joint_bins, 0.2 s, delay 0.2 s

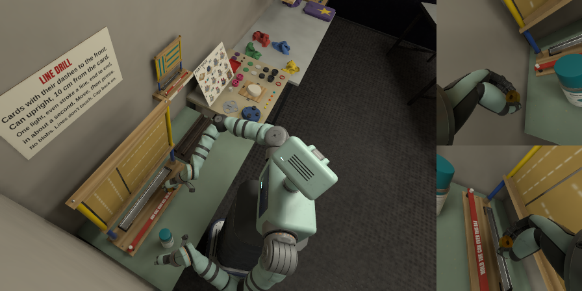R joints 62 39 -85 96 41 -62 91, 493 -67 242, 10 -2 -100, 93 35 9, 21, tips 13 22 104, 20 54 105, 5 56 105. L joints 5 22 -11 115 31 -97 69, 430 272 247, 5 -4 -100, -94 -34 -4, 21, tips 13 -21 104, 20 -55 105, 5 -55 105. Torso joints 448. Base. Camera 286 413 1481, 0 -55 -84, -98 -15 10

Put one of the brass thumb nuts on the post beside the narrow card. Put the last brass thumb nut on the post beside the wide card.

143 142 131 138 147 134 107 20 128 128 128 128 128 128 128 128 128 145 114 148 138 141 86 139 21 128 128 128 128 128 128 128 128 128 128 128 128 128
